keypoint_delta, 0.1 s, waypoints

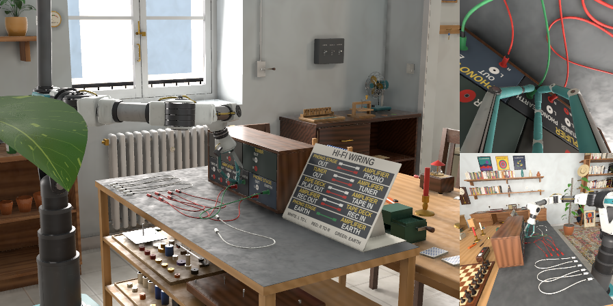R 30 618 2438, 31 94 17, -60 5 80, 4, tips 0 -11 198, 5 6 197, -3 7 197. Base. Camera 700, 0 20 98, 100 0 0

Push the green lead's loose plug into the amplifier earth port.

R505499503531496469480500537t500531486i465478477m533476478 B500500500
